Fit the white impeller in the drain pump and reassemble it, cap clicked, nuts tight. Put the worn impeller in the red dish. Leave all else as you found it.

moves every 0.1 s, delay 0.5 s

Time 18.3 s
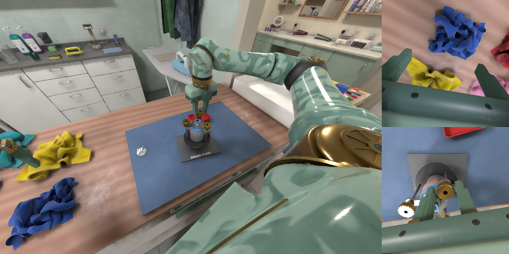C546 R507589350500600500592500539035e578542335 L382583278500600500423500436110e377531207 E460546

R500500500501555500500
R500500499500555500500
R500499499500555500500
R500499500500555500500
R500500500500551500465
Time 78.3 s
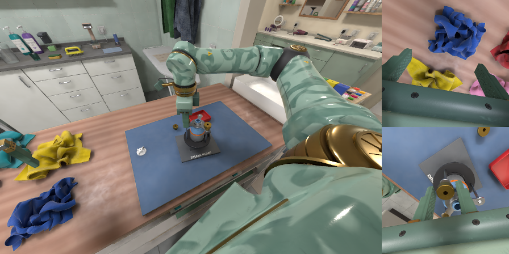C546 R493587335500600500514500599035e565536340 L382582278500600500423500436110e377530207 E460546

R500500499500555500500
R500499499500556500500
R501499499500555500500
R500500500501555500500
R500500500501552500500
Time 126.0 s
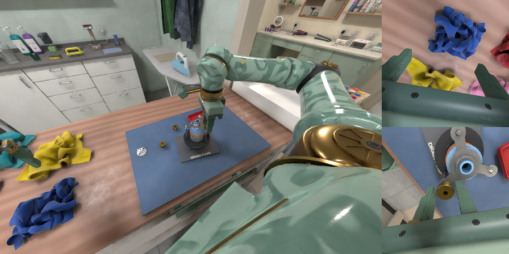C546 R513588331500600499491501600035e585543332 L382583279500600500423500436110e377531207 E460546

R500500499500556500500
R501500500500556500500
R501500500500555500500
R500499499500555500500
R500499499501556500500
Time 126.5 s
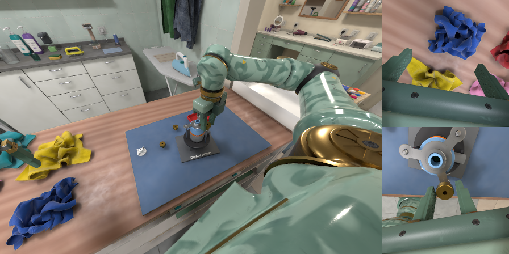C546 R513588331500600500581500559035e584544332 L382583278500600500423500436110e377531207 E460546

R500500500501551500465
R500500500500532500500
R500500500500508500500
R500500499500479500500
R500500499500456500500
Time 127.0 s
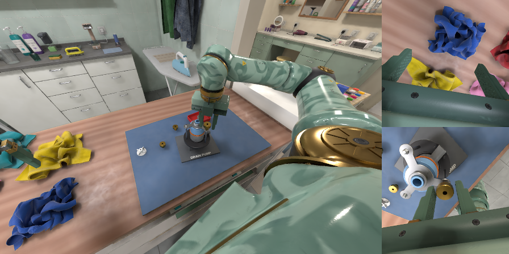C546 R513588330500600499592500460035e584547332 L382583278500600500423500436110e377531207 E460546

R501500499500447500500
R501500499499445500500
R501500499499445500500
R501500499500446500500
R501500499500446499500
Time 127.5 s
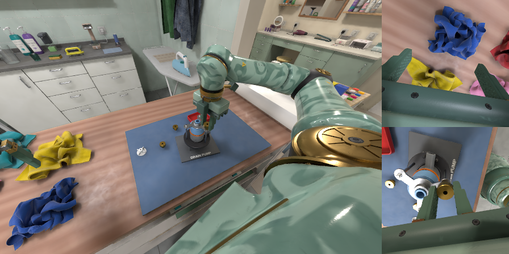C546 R513588331500600500572500431027e584548332 L382583278500600500423500436110e377531207 E460546

R501500499500445499500e501492500
R501500499500445500500
R501500499500445499500
R501499499500445499500
R501499499500445499500
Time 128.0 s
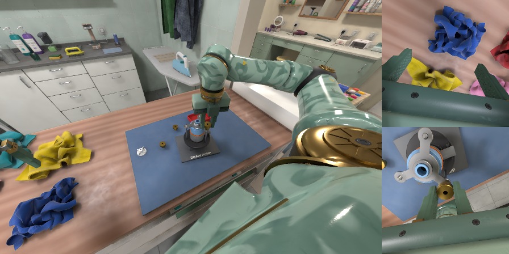C546 R513588331499600500597501524027e585546332 L382583278500600500423500436110e377531207 E460546

R501499499500446499500
R501498500500446499500
R500498500500445500500
R500498499500449500500
R501498500500468500500
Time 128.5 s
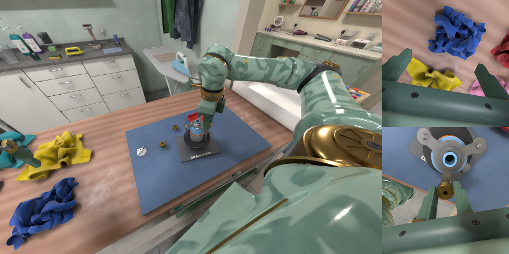C546 R513588331499600500529500596027e585543331 L382583278500600500423500436110e377531207 E460546

hold
R500500500
R500500500500500500500
hold
R500499499
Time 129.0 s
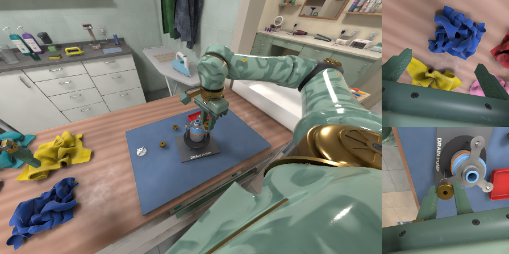C546 R513588331500600500435500576027e585541331 L382583278500600500423500436110e377531207 E460546

R500498499
R500490499
R498482501500502500500
R489478505500508500500
R478478509500515500500
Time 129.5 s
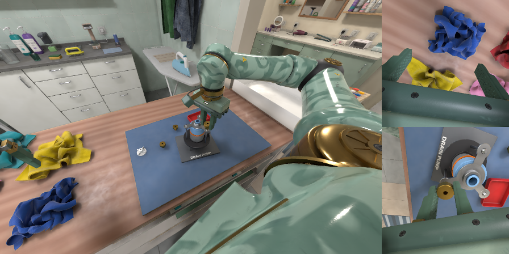C546 R513588331500600499428500569027e585541331 L382583278500600500423500436110e377531207 E460546

R465482514501520500500
R456489519501523500500
R452499520500524500500
R452507520501525500500
R454516520501525501500
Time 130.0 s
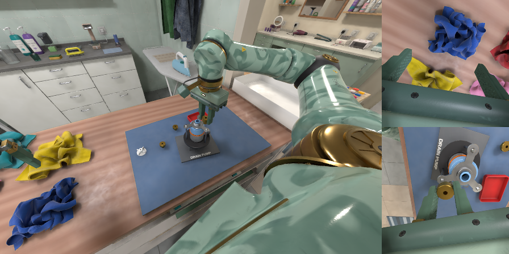C546 R509580332500600499434500575027e582540333 L382583278500600500423500436110e376531207 E460546

R457525518501524501500
R463533516501524501500
R468539514501524501500
R474545511501525501500
R480549509501525501500
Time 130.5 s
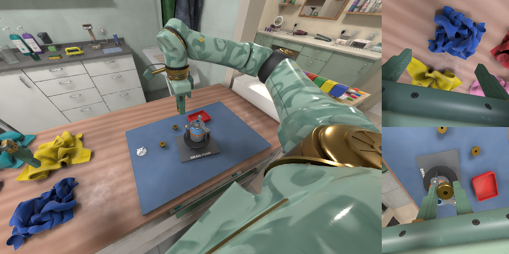C546 R486578342501600499472501596027e559538341 L382583278500600500423500436110e377531207 E460546

R486551506501524501500
R491551504501524501500
R496547502501520500500
R499540501501515500500
R500528500501508501500
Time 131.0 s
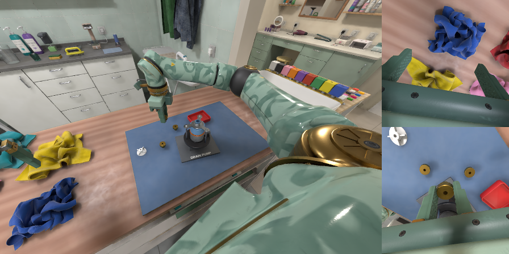C546 R468599350500600499518501598027e540550342 L382583278500600500423500436110e377531207 E460546

R501517499
R501507500
R501501500500500500500
hold
hold
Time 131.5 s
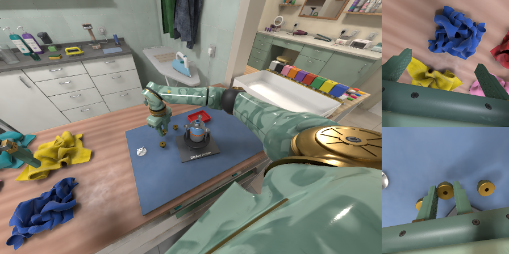C546 R464623351500600500551500586027e535565338 L382583278500600500423500436110e377531207 E460546

R501500499
R500500499500499500510
R500499499
hold
hold
R501498500
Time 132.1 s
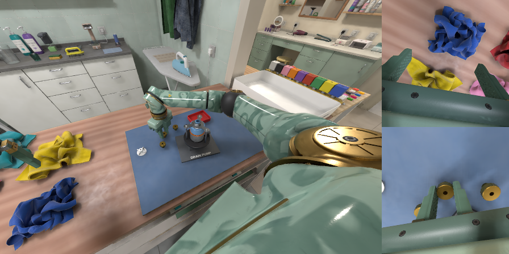C546 R464626351500600500552500585027e536567338 L382583278500600500423500436110e377531207 E460546

R501491500
R501481499500502500489
R501470499500509500500
R502460499500517500500
R505453498500523500500
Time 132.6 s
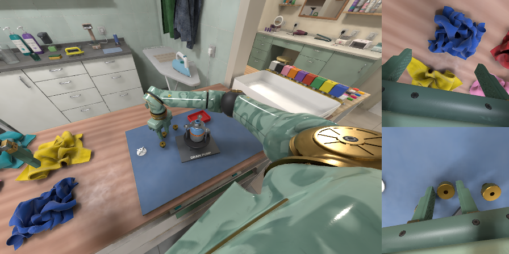C546 R464626351500600500551500586037e536567338 L382583278500600500423500436110e377531207 E460546

R509450497500526500500
R514451495500527499500
R520453494500527499500
R528458491500528500500e524477504
R536465489499528500500e533479502
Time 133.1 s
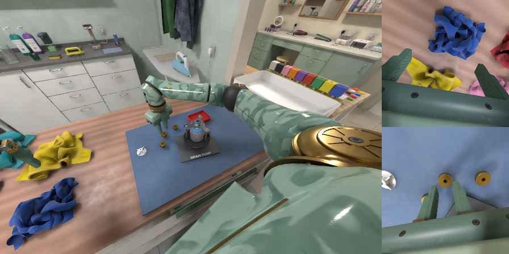C546 R465613351499600500562500578026e537561340 L382583278500600500423500436110e377531207 E460546

R543477487499527500500e539487499
R547487485499527500500
R549499484499526499500
R547506485499525499500
R537510488499521499500
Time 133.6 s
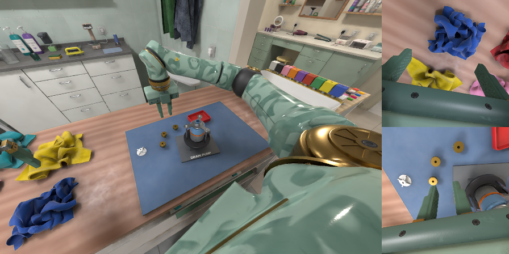C546 R474588348499600501592500538026e545549342 L382583278500600500423500436110e377531207 E460546

R526509491500515499500
R513506495500507499500
hold
R501500500
R501500500500500500500
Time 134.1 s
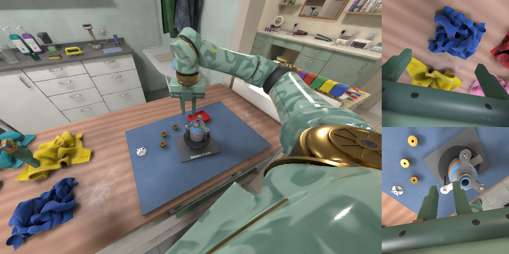C546 R498582341499600500599501490026e568548339 L382583278500600500423500436110e377531207 E460546

hold
hold
hold
Re501494500
Re503486500
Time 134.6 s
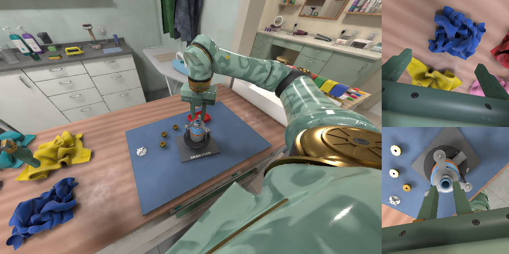C546 R504585339500600500597500476026e574549336 L382583278500600500423500436110e377531207 E460546

Re505483499
Re503483499
Re502484499
Re502485499
Re503482498
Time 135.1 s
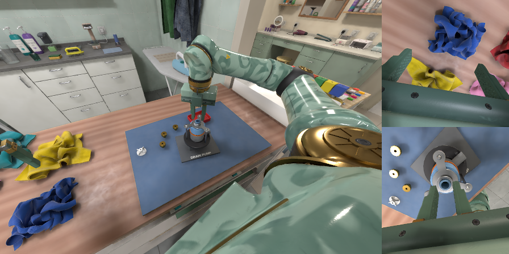C546 R505585339500600500597500476026e575548336 L382583278500600500423500436110e377531207 E460546

hold
Re502493499
R500500499499500500500
hold
hold
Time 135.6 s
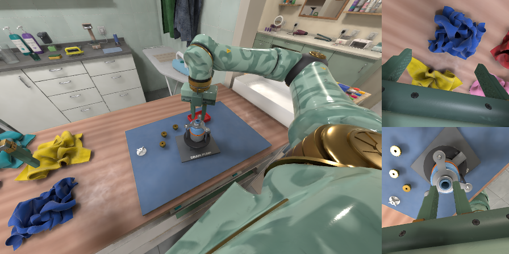C546 R505585339500600500597500476026e577539336 L382582278500600500423500436110e377530207 E460546

hold
R501505499
R500510499
R500511500
R500508500
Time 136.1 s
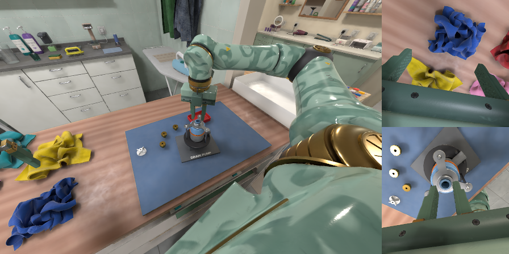C546 R504585339500600500597500476026e577535335 L382583278500600500423500436110e377531207 E460546

R501505499
R500503499
hold
hold
R500502500500500500474
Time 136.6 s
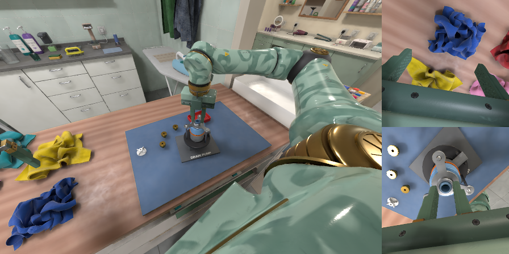C546 R504589339500600500597500476026e577537336 L382583278500600500423500436110e377531207 E460546

hold
hold
hold
hold
hold
R501498500
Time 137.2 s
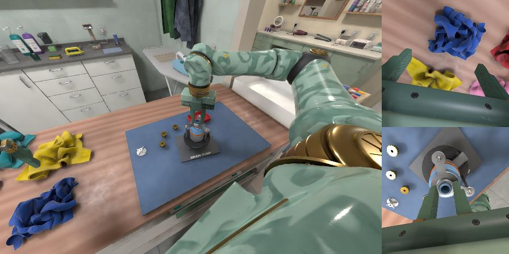C546 R504589339500600500597500476021e577537336 L382583278500600500423500436110e377531207 E460546

R501493500
R500486499
R500484499
R500488499
hold
R500499500
hold
R500498500
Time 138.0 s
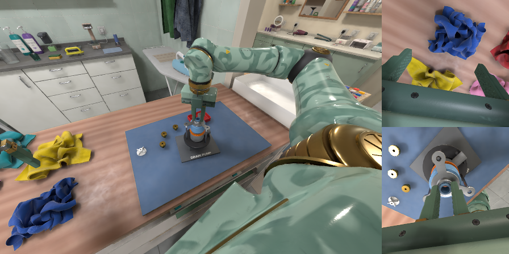C546 R504586338500600500597500476020e577536335 L382583278500600500423500436110e377531207 E460546

R500490499
R501480500
R504470502
R509464505
R520467513
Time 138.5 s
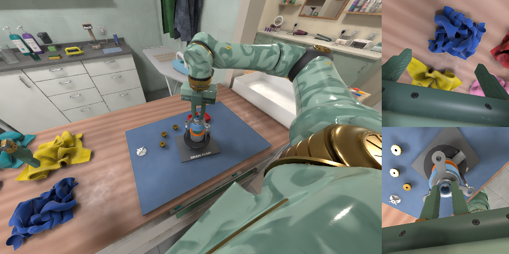C546 R504584339500600500597500476020e577535335 L382583278500600500423500436110e377531207 E460546

R532475521
R540490525
R543503527
R540517527
R537528525
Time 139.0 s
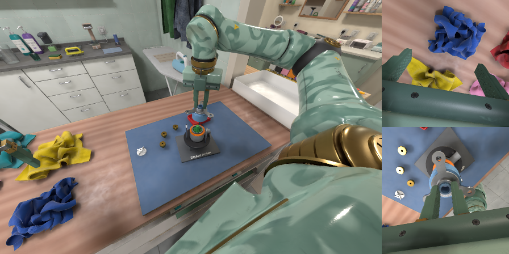C546 R507570340500600500597500476020e578531335 L382583278500600500423500436110e377531207 E460546

R532538521
R526543516
R520547512
R515550509
R511552507
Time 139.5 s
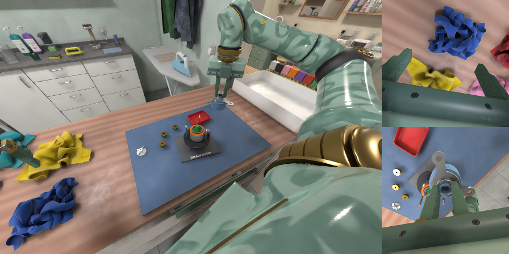C546 R528570354499600500597501476020e591534327 L382583278500600500423500436110e377531207 E460546

R507551504
R504547501
R502539500
R501527500
R500517499
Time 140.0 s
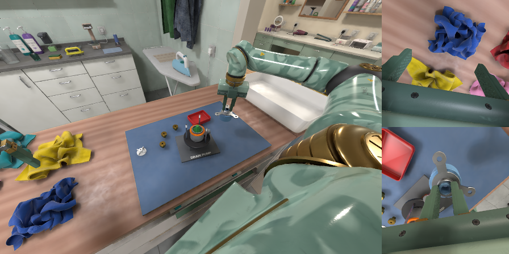C546 R539595362500600500597500476020e599541321 L382583278500600500423500436110e377531207 E460546

hold
R500503499
hold
hold
R500501499
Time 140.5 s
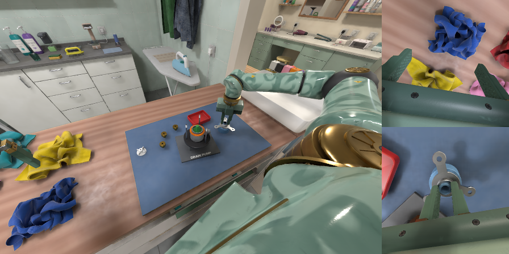C546 R541616363500600500597500476020e598543321 L382583278500600500423500436110e377531207 E460546

R500500500499500500510
R500500500499500500507
R500500500500500500500
hold
R501498499
R501490499
R499478499500500500529
